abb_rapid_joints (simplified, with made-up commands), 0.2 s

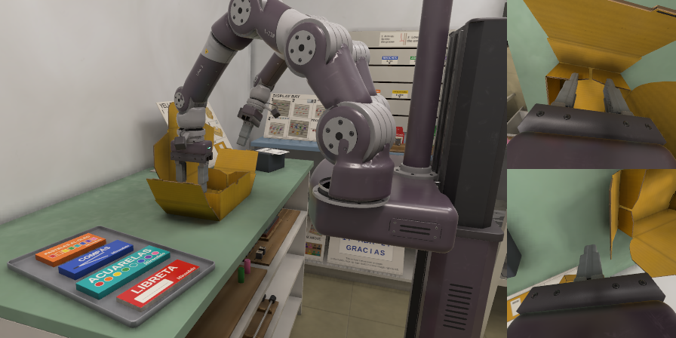R joints 36 27 22 83 31 53 -54, 470 -376 939, 25 33 -91, -1 94 34, 0. L joints -24 32 20 86 0 42 -66, 463 9 882, 0 0 -100, 100 1 0, 48. Torso joints 652. Base. Camera 33 815 1161, 30 -92 -24, -95 -32 2
T_ROB_R: MoveAbsJ [36.3,26.9,21.7,82.6,31.2,53.1,-54.5], v10, fine, tool0;
T_ROB_R: g_MoveTo 0.0;
T_ROB_L: MoveAbsJ [-23.8,31.7,19.9,85.6,0.3,42.3,-65.7], v10, fine, tool0;
T_ROB_L: g_MoveTo 48.4;
Set_torso [651.7];
Set_base [0.0,0.0,0.0];

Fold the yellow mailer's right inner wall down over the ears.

T_ROB_R: MoveAbsJ [36.2,26.8,21.7,82.6,31.1,53.0,-54.2], v10, fine, tool0;
T_ROB_L: MoveAbsJ [-23.9,32.3,20.5,85.9,0.4,41.4,-65.6], v30, fine, tool0;
T_ROB_L: g_MoveTo 49.6;
Set_base [0.1,0.0,0.0];
